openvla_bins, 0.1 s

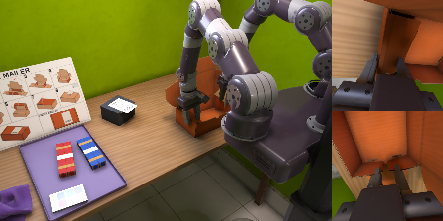R 278 -51 1349, -5 80 60, -56 -52 64, 31. L 114 37 1242, 15 82 55, 82 -41 39, 46. Base. Camera 790, 2 -83 -56

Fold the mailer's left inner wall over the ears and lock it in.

128 127 128 128 128 128 89 127 135 127 111 131 126 97 128 128 128
